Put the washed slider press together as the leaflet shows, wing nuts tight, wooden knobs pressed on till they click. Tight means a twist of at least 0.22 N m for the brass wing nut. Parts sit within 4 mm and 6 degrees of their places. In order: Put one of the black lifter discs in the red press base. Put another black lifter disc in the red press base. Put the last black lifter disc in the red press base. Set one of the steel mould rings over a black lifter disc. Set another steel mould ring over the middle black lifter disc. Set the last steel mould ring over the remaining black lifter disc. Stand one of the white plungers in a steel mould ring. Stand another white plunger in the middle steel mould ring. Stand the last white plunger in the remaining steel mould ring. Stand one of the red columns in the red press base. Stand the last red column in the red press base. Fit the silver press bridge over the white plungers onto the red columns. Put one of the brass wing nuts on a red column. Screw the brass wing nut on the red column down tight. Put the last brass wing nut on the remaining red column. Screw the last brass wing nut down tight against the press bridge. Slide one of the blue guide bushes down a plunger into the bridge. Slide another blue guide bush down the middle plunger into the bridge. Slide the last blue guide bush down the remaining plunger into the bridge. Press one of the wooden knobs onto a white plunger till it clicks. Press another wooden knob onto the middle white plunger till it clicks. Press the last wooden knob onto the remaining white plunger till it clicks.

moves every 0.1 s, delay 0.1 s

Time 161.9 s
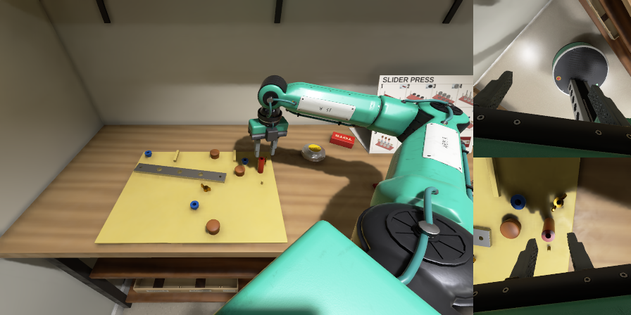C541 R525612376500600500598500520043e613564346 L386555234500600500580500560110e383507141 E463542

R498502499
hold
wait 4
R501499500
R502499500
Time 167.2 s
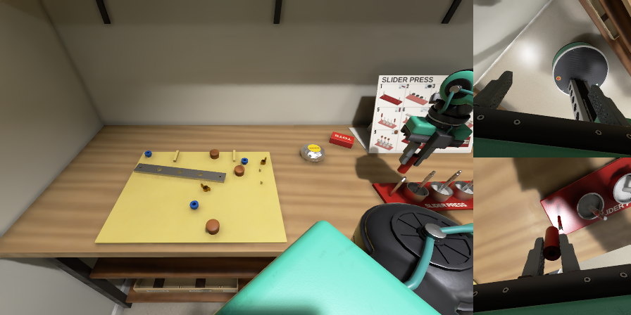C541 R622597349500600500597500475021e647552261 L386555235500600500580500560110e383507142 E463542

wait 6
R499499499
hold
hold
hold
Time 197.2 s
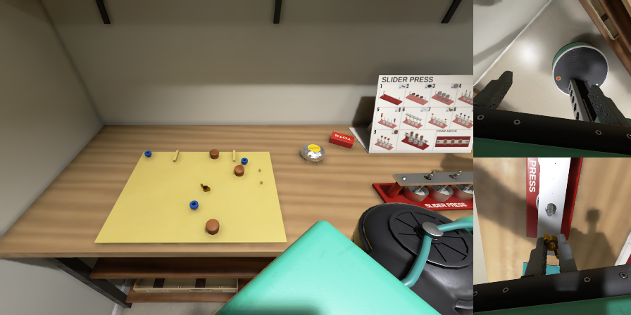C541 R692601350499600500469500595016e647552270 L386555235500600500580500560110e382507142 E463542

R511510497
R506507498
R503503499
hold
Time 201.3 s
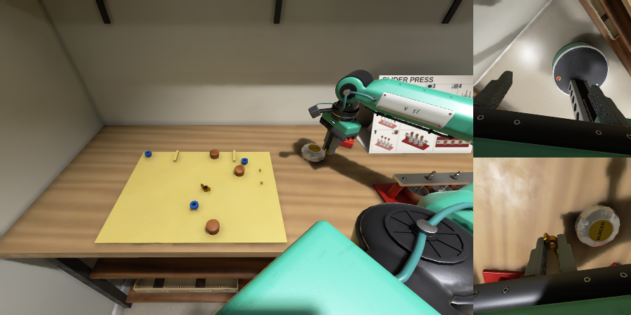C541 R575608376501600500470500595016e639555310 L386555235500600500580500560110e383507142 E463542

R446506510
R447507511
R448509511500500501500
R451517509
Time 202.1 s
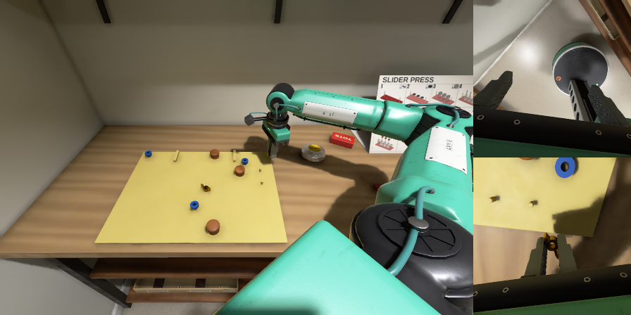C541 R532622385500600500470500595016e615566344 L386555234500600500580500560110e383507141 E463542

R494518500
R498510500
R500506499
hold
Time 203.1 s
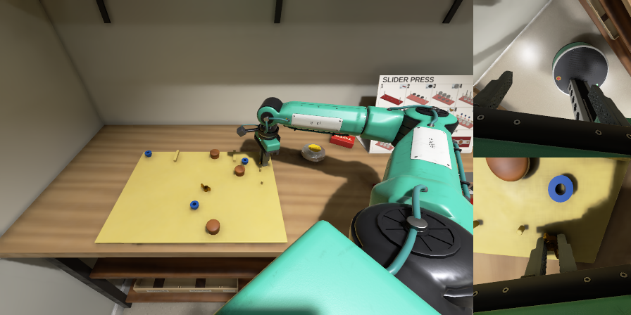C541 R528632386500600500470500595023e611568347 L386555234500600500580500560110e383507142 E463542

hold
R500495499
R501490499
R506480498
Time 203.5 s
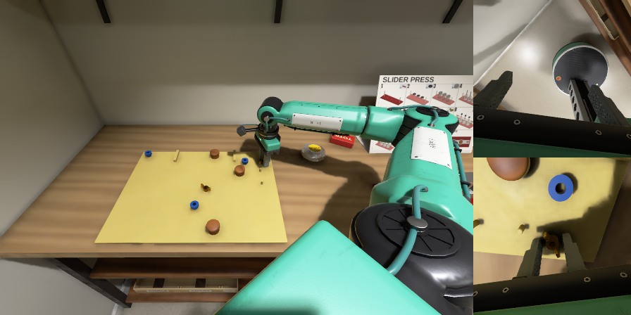C541 R528631386500600500470500595030e611568347 L386555234500600500580500560110e383507141 E463542

R513470495
R524465492500501500505
R534465489
R542471487500502500516
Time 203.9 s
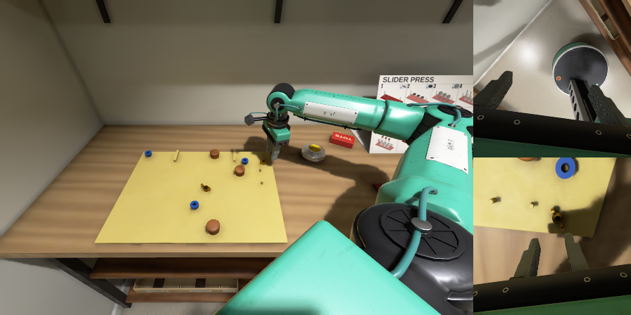C541 R536618384500600500471500596035e617565343 L386555234500600500580500560110e383507141 E463542

R547480486500502500500
R550487486500502500508
R551490485500503499500
R551491485499503499500
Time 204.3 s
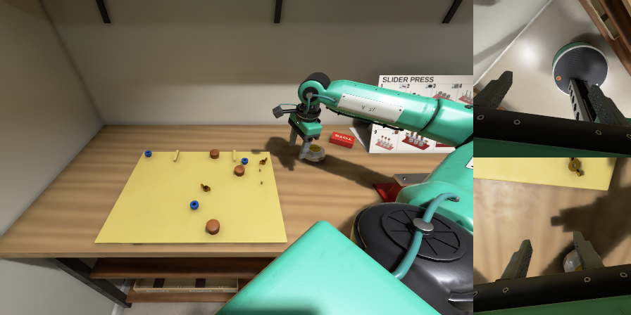C541 R556610378500600501474499597060e630559327 L386555234500600500580500560110e383507142 E463542

R551491485499503500500e523493456
R551490485500503500500
R551490485500504500500
R551491484500504499500
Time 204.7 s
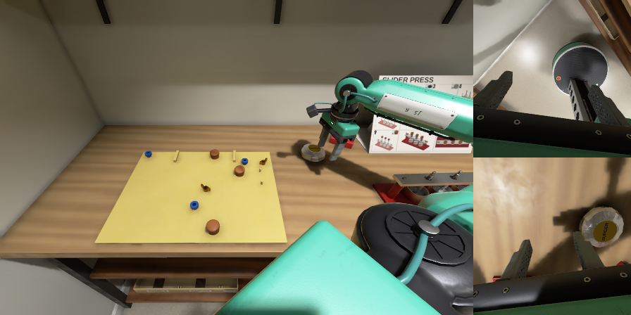C541 R579607372500600500479500598060e641555307 L386555235500600500580500560110e383507142 E463542

R551491484500503499500
R551490485500503500500e508497460
R551491485500504500500e507501460
R551492484500504499500
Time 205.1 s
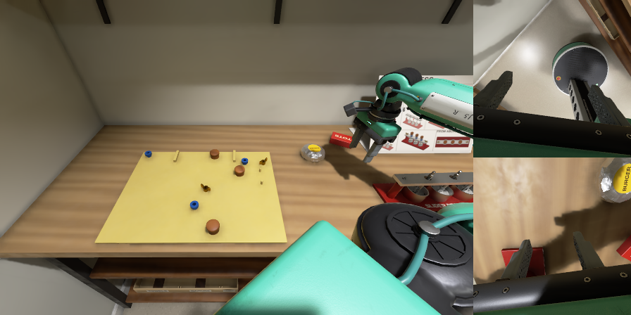C541 R601603366499600500484500599060e646552287 L386555235500600500580500560110e383507142 E463542

R551491484500504499500
R550491485500503500500e501498470
R550492485500503500500e500499473
R551493485500503499500e500500474
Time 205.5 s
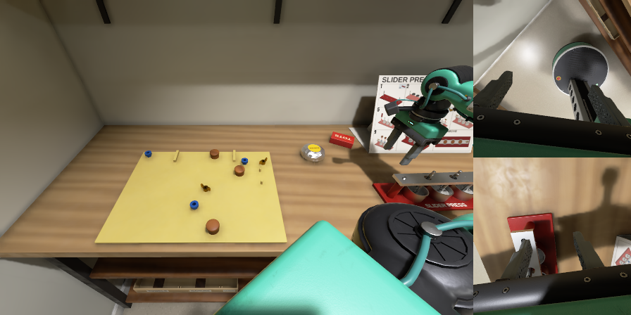C541 R623599359499600500489500599060e647551272 L386555235500600500580500560110e383507142 E463542

R552495484500503499500e499500477
R550498485500503499500e499501481
R547501486500503499500
R542504487
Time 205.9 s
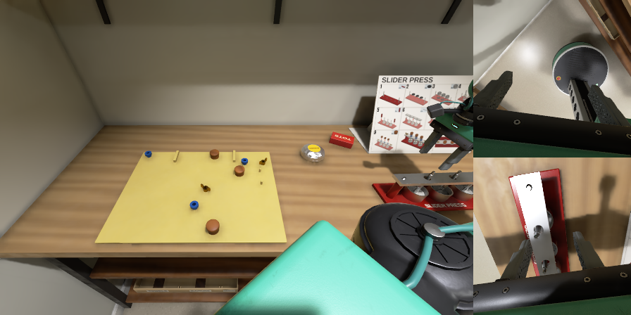C541 R645598353500600500494500600060e647552262 L386555235500600500580500560110e382507142 E463542

R536508489500501499500
R528510492500501500500
R519511494500501500500e500506497
R511509496e500505498
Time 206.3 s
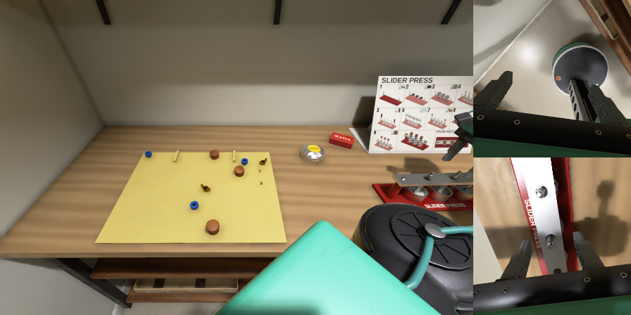C541 R660602348499600500496500600060e647552258 L386555235500600500580500560110e382507142 E463542

R506505498e500503499
R502502498
hold
hold
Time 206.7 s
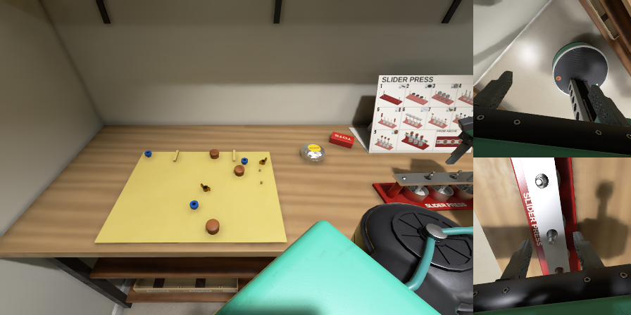C541 R662604348500600500496500600060e647553257 L386555235500600500580500560110e382507142 E463542

hold
R499504500
R499509500
R500514499
R500515499
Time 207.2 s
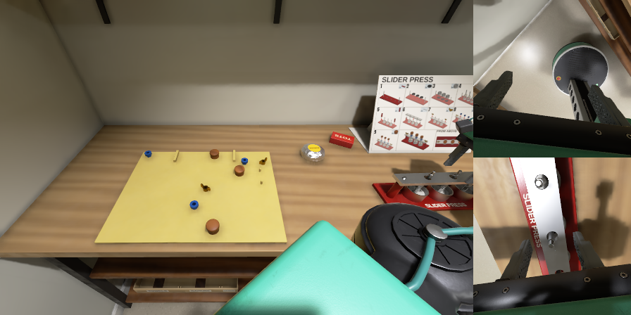C541 R662607348500600500496500600060e647554257 L386555235500600500580500560110e382507142 E463542

R500511499
R500506500
hold
hold
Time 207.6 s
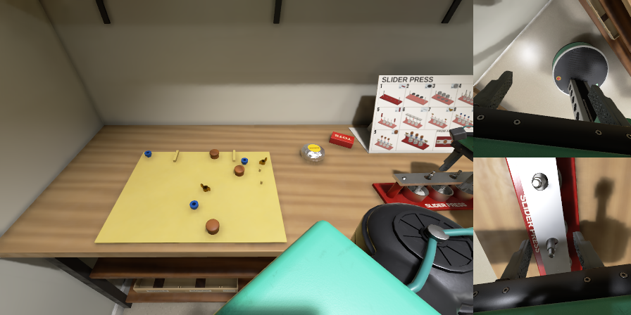C541 R662612348500600500496500600060e647555257 L386555235500600500580500560110e382507142 E463542

R499499499500500500468
hold
hold
hold
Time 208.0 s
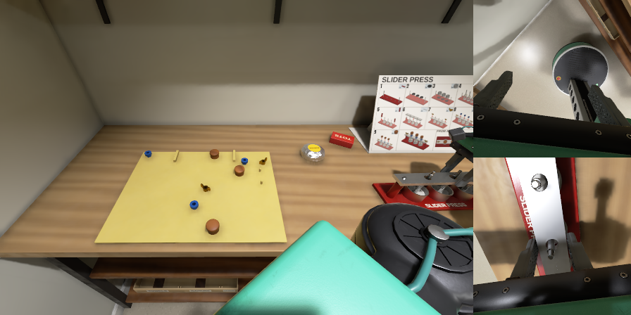C541 R662612348500600500496500600040e647555257 L386555235500600500580500560110e382507142 E463542

R500499499500500499490
R501499499500500499490
R501499499500500500500
hold
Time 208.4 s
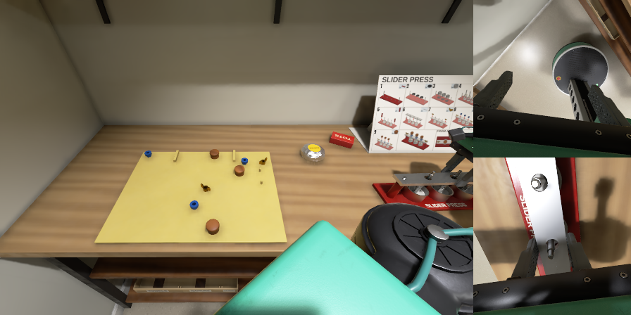C541 R662612348500600500496500600040e647555257 L386555235500600500580500560110e382507142 E463542

R500499499e500504498
R499500499
R499501499
hold
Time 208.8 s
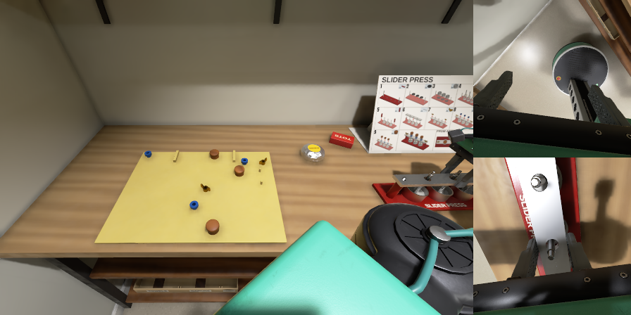C541 R662613348500600500496500600040e647556257 L386555235500600500580500560110e382507142 E463542

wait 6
R500499499
R500501499
R499501499
R499500499
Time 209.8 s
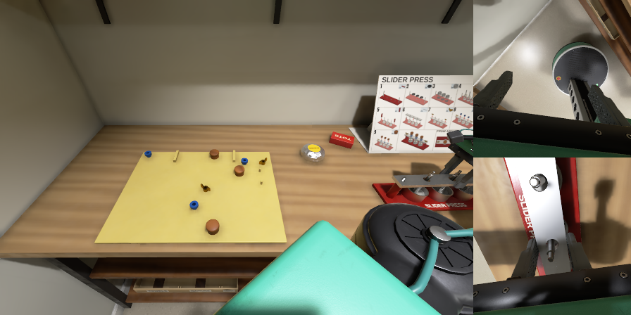C541 R662614348500600500496500600040e647556257 L386555235500600500580500560110e382507142 E463542

hold
hold
R500498499500500500510
R500498499500500500509
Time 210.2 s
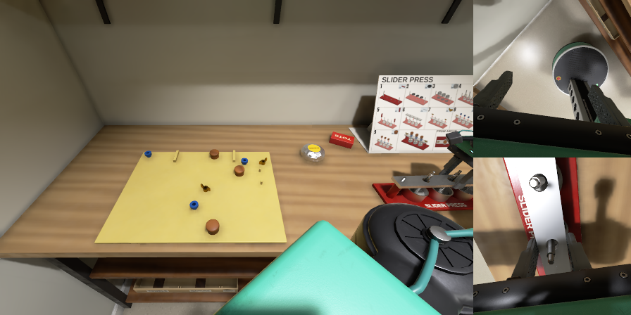C541 R662615348500600500496500600040e647556257 L386555235500600500580500560110e382507142 E463542

hold
hold
R499499499
R499493500
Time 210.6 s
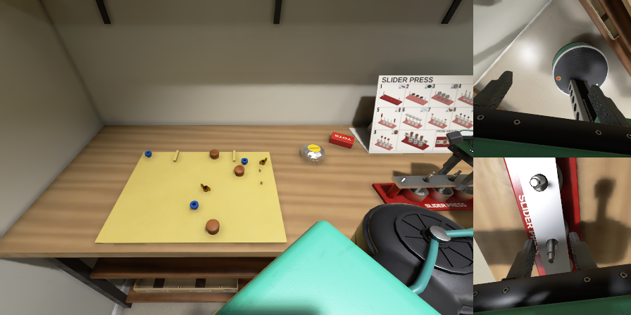C541 R662614348500600500496500600049e647556257 L386555235500600500580500560110e382507142 E463542

R496485500
R488475502
R478467505500498500497e500493504
R466468509500497500500
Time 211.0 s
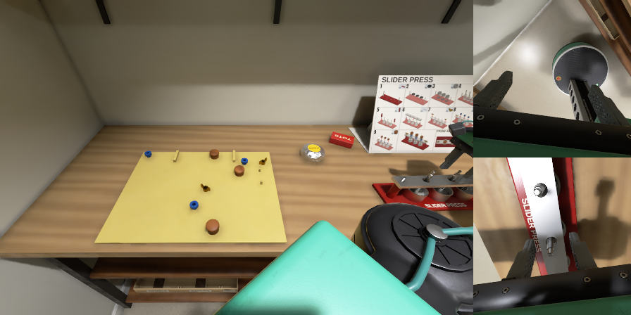C541 R659607349500600500496500600047e647554257 L386555235500600500580500560110e382507142 E463542

R457474512500496500494
R450485514500495500500
R447496514500494501500e501499519
R447503514500493501500e502505521
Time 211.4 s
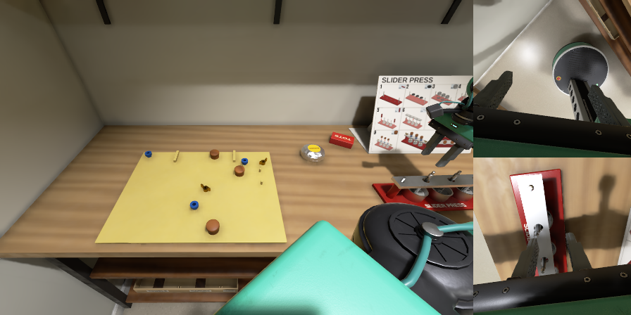C541 R640598354501600500489500599040e647550262 L386555235500600500580500560110e382507142 E463542

R448505515500493501500e501503526
R447506515500493501500e500500529
R447507514500492500497e499502532
R447506514500491500500e498503535
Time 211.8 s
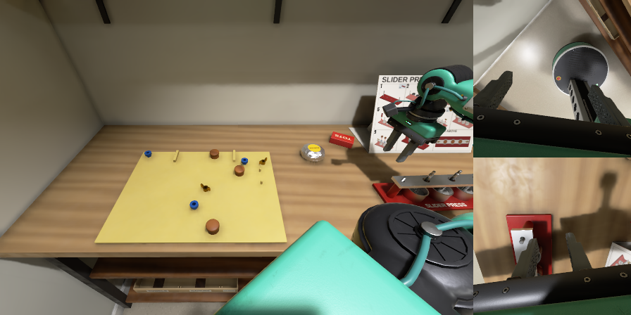C541 R616600361500600500478500598040e647551273 L386555235500600500580500560110e382507142 E463542

R447506514500491501500e496503538
R448506514500492501500e494504540
R448506514501492501500e492505541
R447506514501491501500e489506544
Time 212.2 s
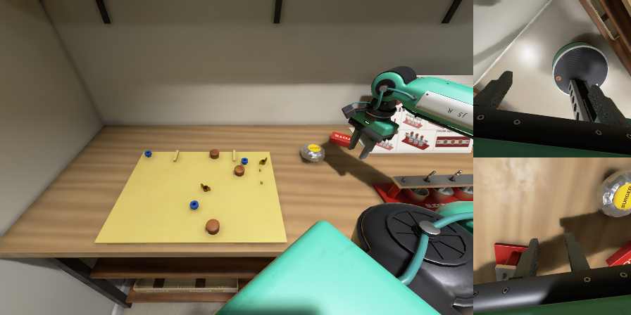C541 R593603368500600499465501594037e646552290 L386555235500600500580500560110e383507142 E463542

R447506514500491500500e487507546
R448508514500492500500e483509548
R448509513500493500500
R448509513500493501500
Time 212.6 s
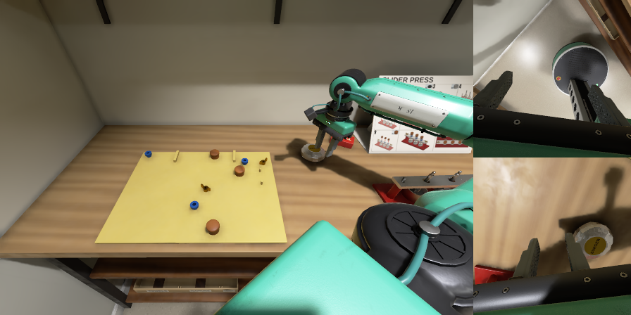C541 R570607374501600500453501589037e639556310 L386555235500600500580500560110e383507142 E463542

R449510513500493501500
R449511514501493500500
R449512513501494500500
R452513512500495501500
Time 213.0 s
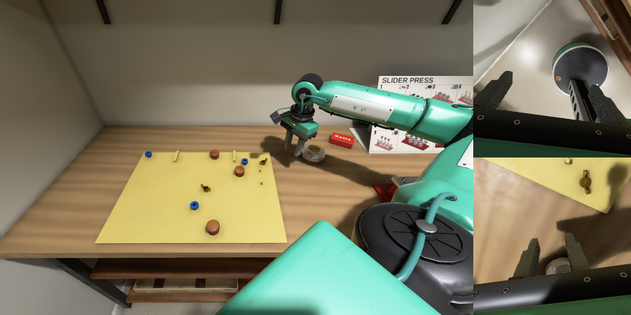C541 R548613381501600500444501583037e628560330 L386555235500600500580500560110e383507142 E463542

R457514511500496501500
R467514508501497500500
R478514505501498500500
R488510502
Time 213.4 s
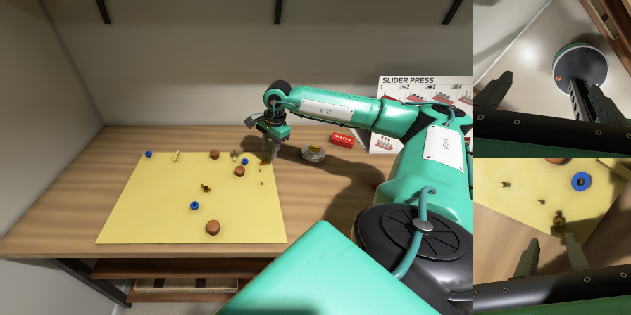C541 R531619386501600500440501580037e615565345 L386555234500600500580500560110e383507141 E463542

R494505501
R498502500
hold
hold
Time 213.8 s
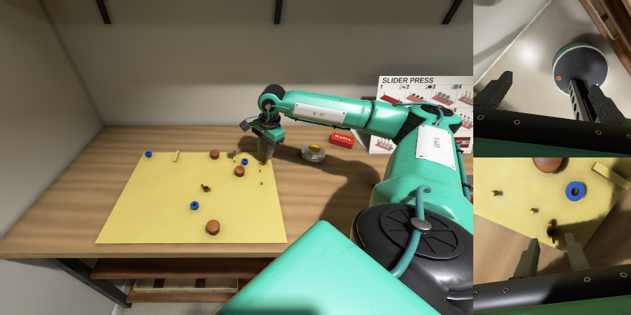C541 R528622386500600500440500580037e612567347 L386555234500600500580500560110e383507141 E463542

hold
hold
hold
R501500499
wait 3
R500506499
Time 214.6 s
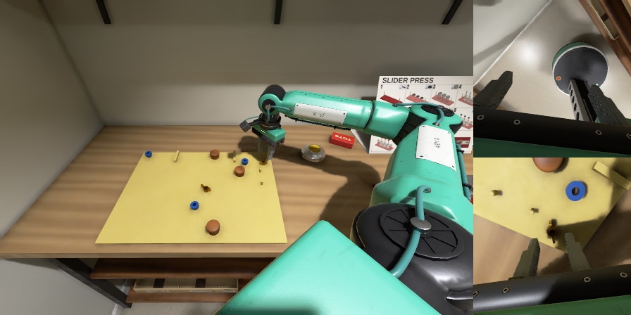C541 R528622386500600500440500580037e612567347 L386555234500600500580500560110e383507141 E463542

R500513499500501500500
R499519499
R499521499
R500516499
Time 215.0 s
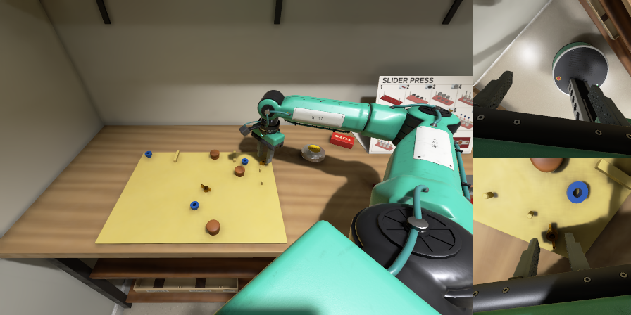C541 R528628386500600500440500580037e611568347 L386555234500600500580500560110e383507141 E463542

R501508499
hold
hold
R500499499500500500471
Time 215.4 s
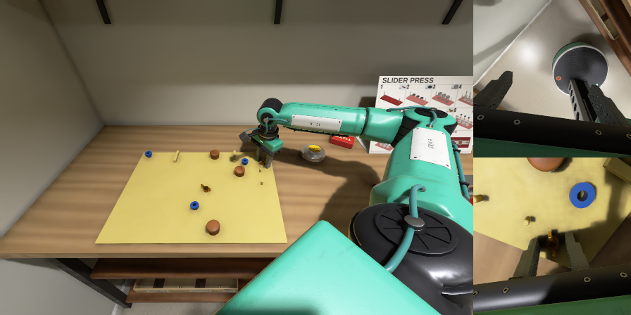C541 R528633386500600500440500580037e611569347 L386555234500600500580500560110e383507141 E463542

hold
hold
hold
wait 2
R501493499
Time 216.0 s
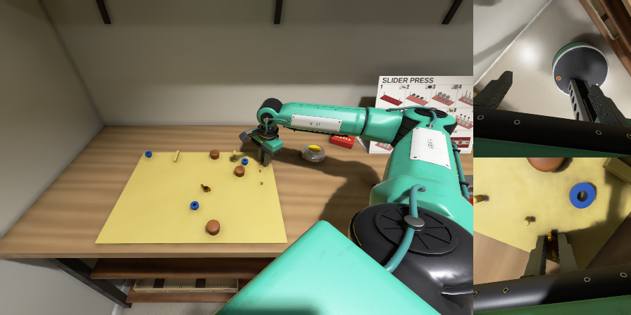C541 R528633386500600500440500580017e611569347 L386555234500600500580500560110e383507141 E463542

R503485498
R510475497
R519467495
R530464493
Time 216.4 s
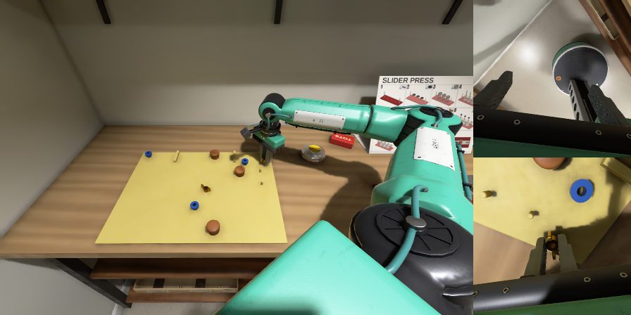C541 R530627386500600500440500580017e613567346 L386555234500600500580500560110e383507141 E463542

R539467490500501500500
R546475489
R550483488
R551488488e529490461
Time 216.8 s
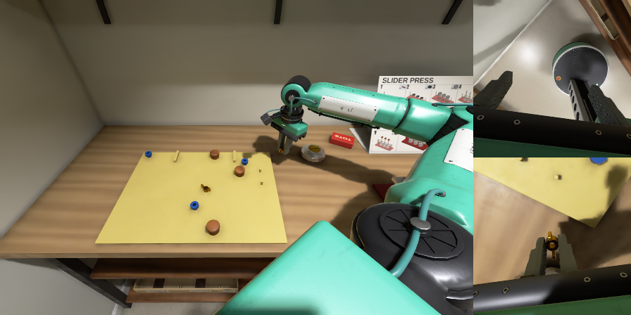C541 R546613382500600500441500581017e625561334 L386555234500600500580500560110e383507141 E463542

R551491488e526494460
R552491489
R552491488
R552491488500501499500
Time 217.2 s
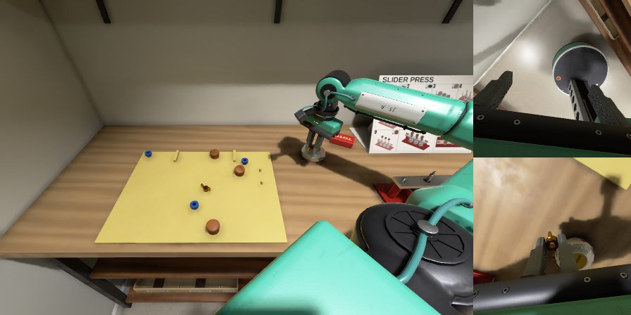C541 R568608377500600500441500581017e637557315 L386555235500600500580500560110e383507142 E463542

R552491488
R552491488
R552491488e510496462
R552491488e509499462
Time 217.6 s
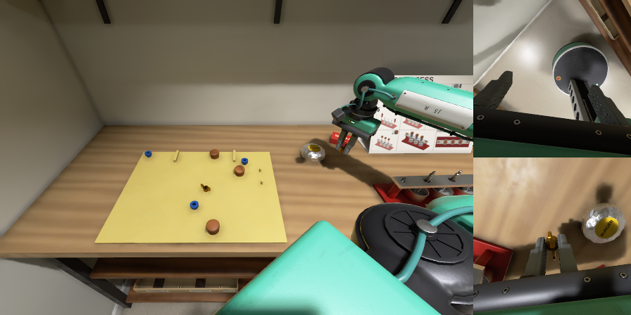C541 R591605373500600500442500581017e644552297 L386555235500600500580500560110e383507142 E463542

R552491488e506499467
R552492487500501499500e504496469
R551493487e503497471
R551493487e502499474
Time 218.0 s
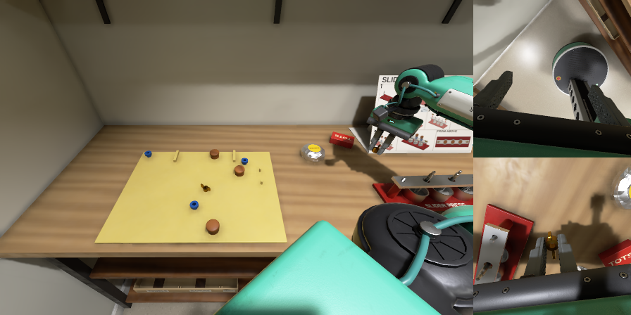C541 R614601367500600500442500581017e647551282 L386555235500600500580500560110e382507142 E463542

R552494488e501498477
R553495488500501500500e500498481
R553496487e500499483
R552496487e500500485
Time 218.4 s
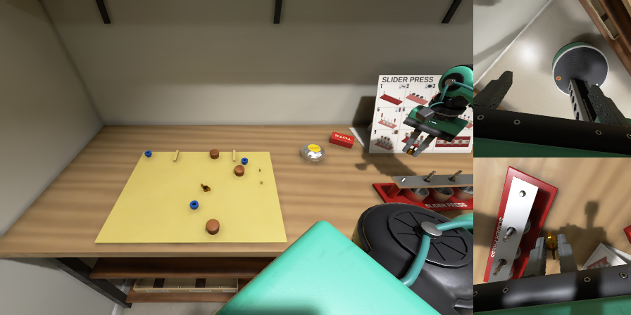C541 R637599362499600500443500582017e647550271 L386554235500600500580500560110e383507142 E463542

R552496488e500500490
R551496488500501499500e500500495
R552497488e500500497
R552498488e500499500
